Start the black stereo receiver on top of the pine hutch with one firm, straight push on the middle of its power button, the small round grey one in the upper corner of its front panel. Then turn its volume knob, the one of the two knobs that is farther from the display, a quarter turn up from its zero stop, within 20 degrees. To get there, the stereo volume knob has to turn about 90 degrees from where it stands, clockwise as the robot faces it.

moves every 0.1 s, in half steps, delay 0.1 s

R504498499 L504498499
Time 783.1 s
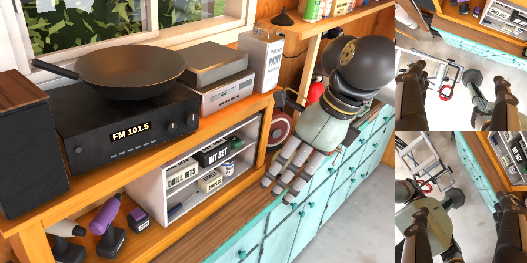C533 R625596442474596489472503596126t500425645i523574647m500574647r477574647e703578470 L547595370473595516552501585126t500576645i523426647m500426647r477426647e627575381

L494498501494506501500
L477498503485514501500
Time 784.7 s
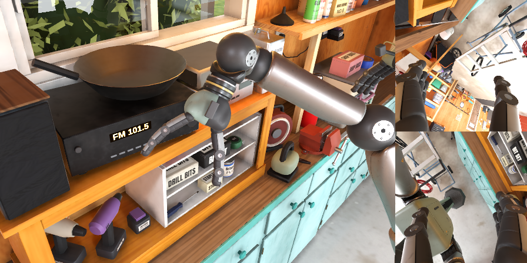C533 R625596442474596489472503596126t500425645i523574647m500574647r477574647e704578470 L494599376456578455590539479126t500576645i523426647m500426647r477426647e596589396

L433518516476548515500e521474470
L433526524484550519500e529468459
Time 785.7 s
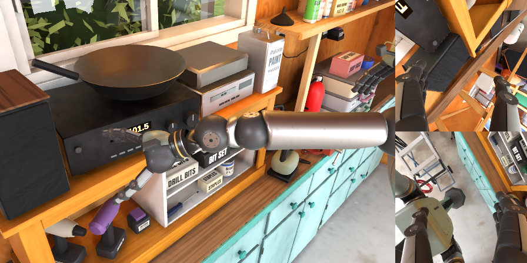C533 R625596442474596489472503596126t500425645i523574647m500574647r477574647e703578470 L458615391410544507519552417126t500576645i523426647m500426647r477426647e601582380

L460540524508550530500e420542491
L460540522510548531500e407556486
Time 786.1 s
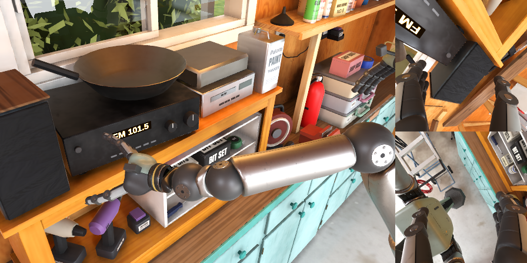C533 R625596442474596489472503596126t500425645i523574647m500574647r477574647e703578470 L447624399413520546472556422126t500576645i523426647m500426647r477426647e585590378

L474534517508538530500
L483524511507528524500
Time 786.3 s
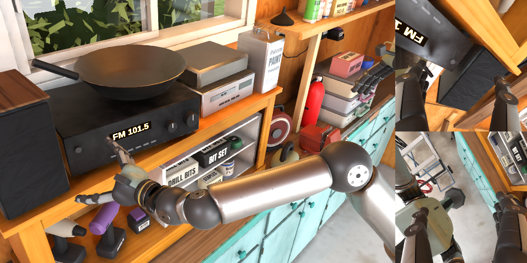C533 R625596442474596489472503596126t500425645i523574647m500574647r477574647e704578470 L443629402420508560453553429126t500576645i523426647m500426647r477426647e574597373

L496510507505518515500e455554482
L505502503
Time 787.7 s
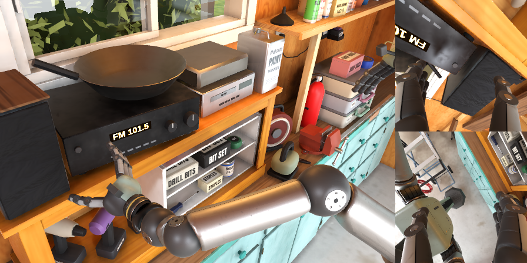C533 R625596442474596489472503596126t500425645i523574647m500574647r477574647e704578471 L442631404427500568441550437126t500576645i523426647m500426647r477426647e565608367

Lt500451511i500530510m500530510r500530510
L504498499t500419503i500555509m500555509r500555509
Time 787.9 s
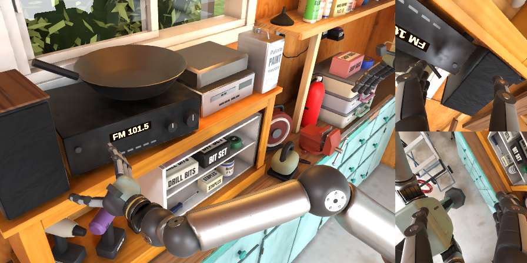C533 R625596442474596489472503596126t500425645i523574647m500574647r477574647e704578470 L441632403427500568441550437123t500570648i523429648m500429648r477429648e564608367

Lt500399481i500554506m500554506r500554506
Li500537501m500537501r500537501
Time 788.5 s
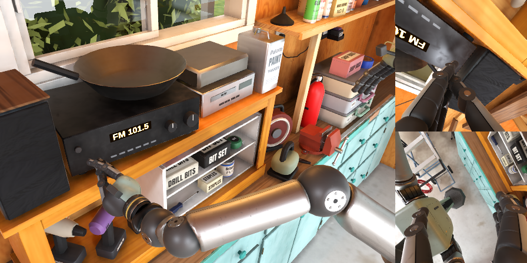C533 R625596442474596489472503596126t500425645i523574647m500574647r477574647e704578471 L441632403427500568441550437000t500481644i523486656m500470658r477486656e564608367

Lt500511499i500505464m500523464r500505464
Lt500516500i500498458m500514455r500498458
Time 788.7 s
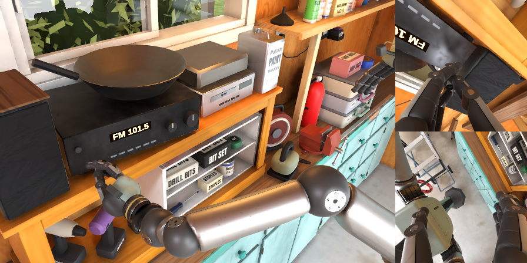C533 R625596442474596489472503596126t500425645i523574647m500574647r477574647e704578470 L441632403427500568441550437000t500483644i523496647m500475653r477496647e564608367

Lt500518501i500494471m500513464r500494471
Lt500515503i500493488m500512474r500493488
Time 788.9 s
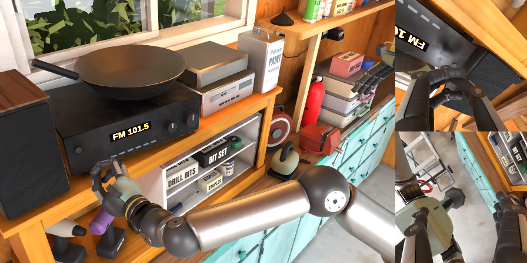C533 R625596442474596489472503596126t500425645i523574647m500574647r477574647e704578470 L441632403427500568441550437000t500492643i523495618m500481629r477495618e564608367

Lt500508501i500495497m500500493r500495497
Li500497497m500499496r500497497
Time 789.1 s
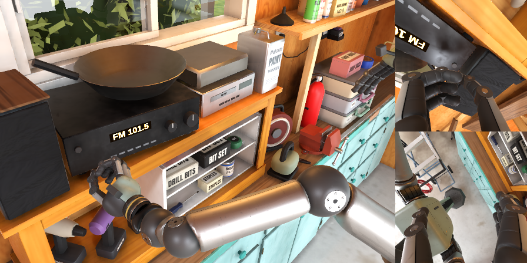C533 R625596442474596489472503596126t500425645i523574647m500574647r477574647e704578470 L441632403427500568441550437000t500499644i523491612m500487614r477491612e564608367

L502494502t500501500m500501496
L491484514m500501496
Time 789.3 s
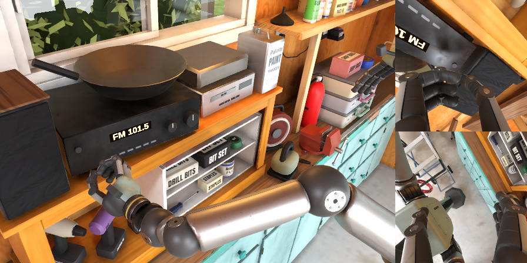C533 R625596442474596489472503596126t500425645i523574647m500574647r477574647e704578470 L441632403427500568441550437000t500501644i523490610m500486612r477490610e564608367

L480476526t500500501e487522520
L475476538m500501499e484530527
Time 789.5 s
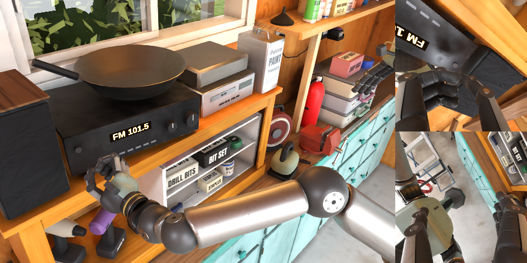C533 R625596442474596489472503596126t500425645i523574647m500574647r477574647e704578470 L439630405427500568441550437000t500501644i523489609m500487609r477489609e564609367

L473478541e482536527
L475484538t500499500e481538522
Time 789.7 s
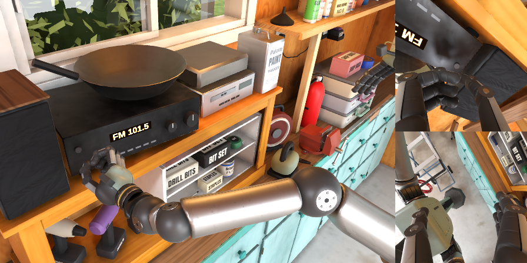C533 R625596442474596489472503596126t500425645i523574647m500574647r477574647e704578470 L436628410427500568441550437000t500501645i523489609m500488609r477489609e562611370

L481490533m500501499
L487494524t500499500
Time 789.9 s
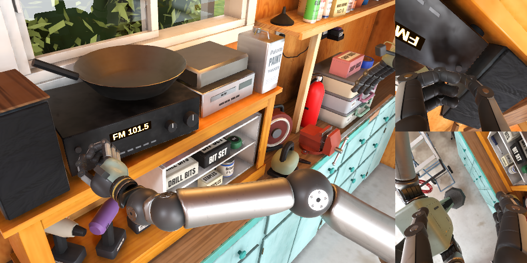C533 R625596443474596489472503596126t500425645i523574647m500574647r477574647e704578470 L433627414427500568441550437000t500501645i523489609m500488609r477489609e560615373

L492494517
L495496515
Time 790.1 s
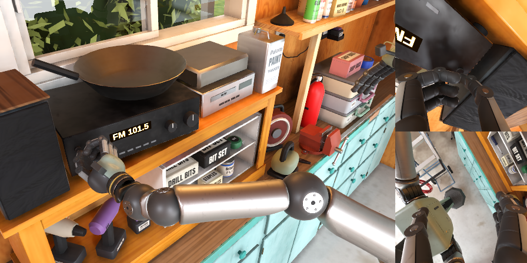C533 R625596442474596489472503596126t500425645i523574647m500574647r477574647e704578470 L431626416427500568441550437000t500501645i523489609m500488608r477489609e559618373

L495496513
L497498512
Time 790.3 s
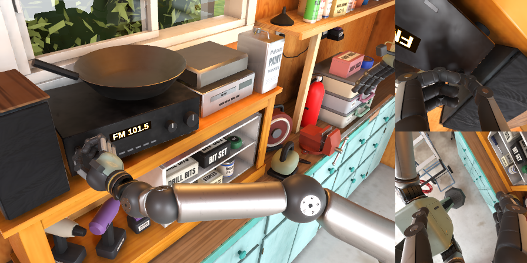C533 R625596442474596489472503596126t500425645i523574647m500574647r477574647e704578470 L429626418427500568441550437000t500500645i523489609m500489608r477489609e558619373

L497498512
L499498512e494518511
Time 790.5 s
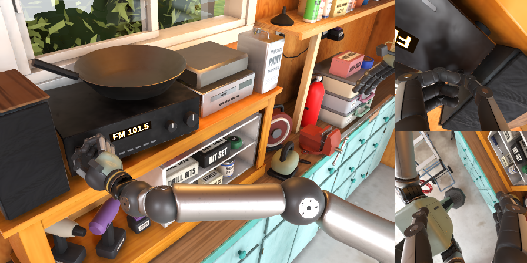C533 R625596442474596489471503596126t500425645i523574647m500574647r477574647e704578470 L429626418427500568441550437000t500499644i523489609m500489608r477489609e557621373

L502496511e497512514
L512498501t500502502e504496509
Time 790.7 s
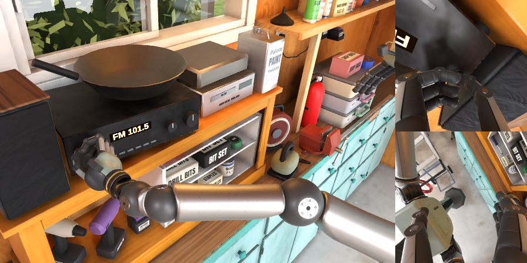C533 R625596441474596489471503596126t500425645i523574647m500574647r477574647e704578471 L428626418427500568441550437000t500498643i523489609m500489608r477489609e557622374

L522498484
L534496466t500502502
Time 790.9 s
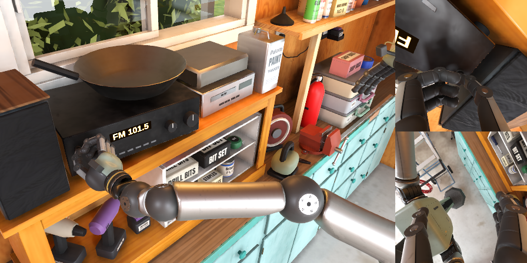C533 R625596442474596489472503596126t500425645i523574647m500574647r477574647e704578471 L429626418427500568441550437000t500499644i523489609m500489608r477489609e558621375

L541496454
L538494455
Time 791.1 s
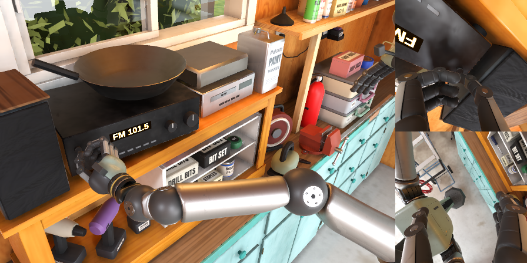C533 R625596443474596489472504596126t500425645i523574647m500574647r477574647e704578471 L432626414427500568441550437000t500500645i523489609m500489608r477489609e560617376

R508498493 L528494467t500499499
L514498485t500499499
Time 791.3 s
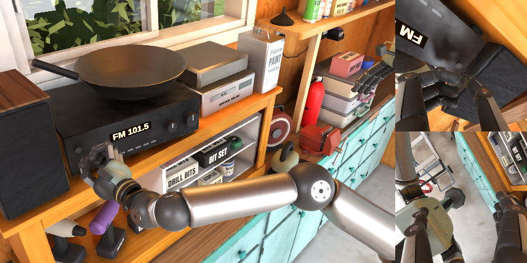C533 R625596442474596489472503596126t500425645i523574647m500574647r477574647e704578470 L436626410427500568441550437000t500501646i523489609m500489608r477489609e562613375

L505500497
hold
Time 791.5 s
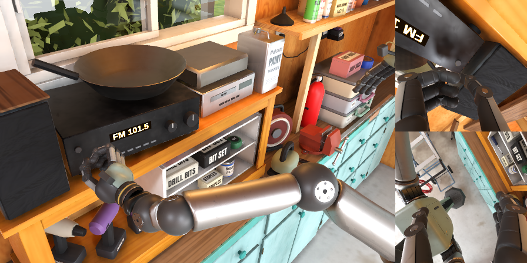C533 R625596442474596489471503596126t500425645i523574647m500574647r477574647e704578470 L437626408427500568441550437000t500500645i523489609m500489608r477489609e562612375

hold
L506496501
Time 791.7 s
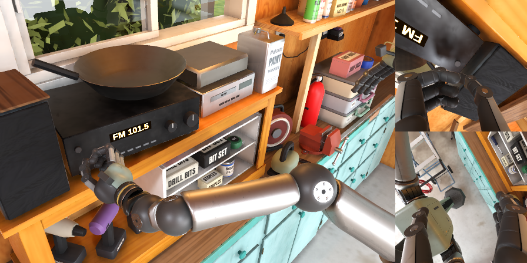C533 R625596442474596489471503596126t500425645i523574647m500574647r477574647e704578470 L436626408427500568441550437000t500500645i523489609m500489608r477489609e562613375

R509498498
L511492498
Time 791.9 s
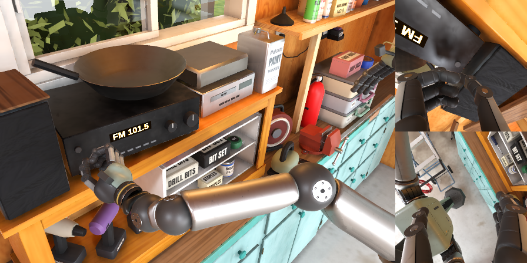C533 R625596443474596489472504596126t500425645i523574647m500574647r477574647e704578471 L436627409427500568441550437000t500500645i523489609m500489608r477489609e562613375

L510492500
L510492502
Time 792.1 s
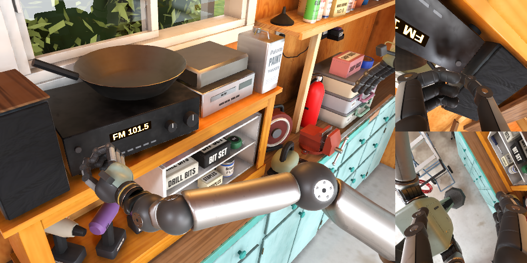C533 R625596442474596489472503596126t500425645i523574647m500574647r477574647e704578470 L437626408427500568441550437000t500500645i523489609m500489608r477489609e563612375

hold
hold
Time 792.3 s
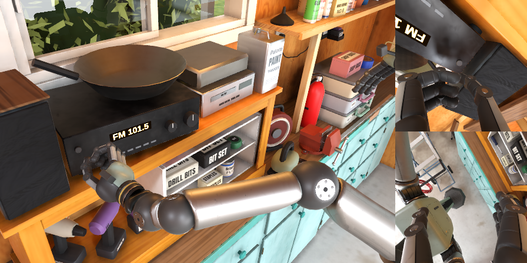C533 R625596442474596489471503596126t500425645i523574647m500574647r477574647e704578470 L438625408427500568441550437000t500500645i523489609m500489608r477489609e563612375

hold
hold
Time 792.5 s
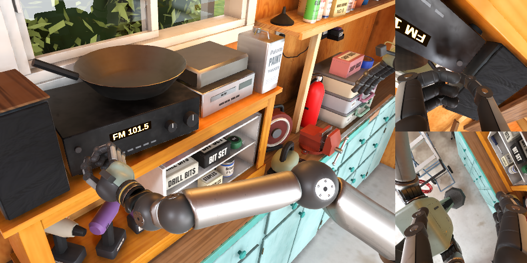C533 R625596442474596489472503596126t500425645i523574647m500574647r477574647e704578470 L437625409427500568441550437000t500500645i523489609m500489608r477489609e563612375

Lt500501500m500500501
Lt500513505i500495513m500496514r500495513
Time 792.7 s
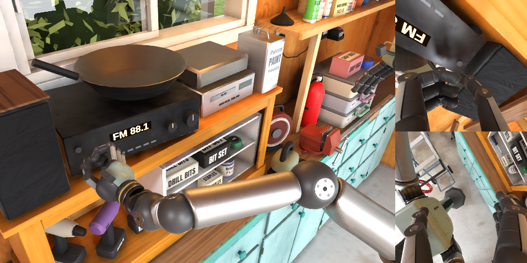C533 R625596442474596489472503596126t500425645i523574647m500574647r477574647e704578470 L437625409427500568441550437000t500500645i523489609m500489608r477489609e563612375

Lt500536508i500477532m500478533r500477532
Lt500558504i500451537m500452537r500451537
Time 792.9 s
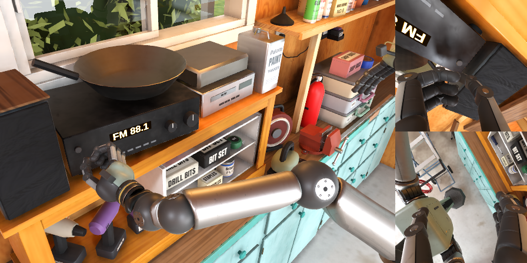C533 R625596442474596489472503596126t500425645i523574647m500574647r477574647e704578470 L437625408427500568441550437000t500505647i523487616m500487616r477487616e563612375

Lt500561498i500443524m500443524r500443524
Lt500544495
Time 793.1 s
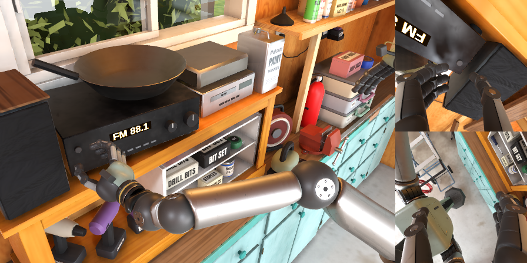C533 R625596442474596489472503596126t500425645i523574647m500574647r477574647e704578470 L437625409427500568441550437060t500536653i523458645m500458645r477458645e563612375

Lt500530492
Li500493499m500493499r500493499
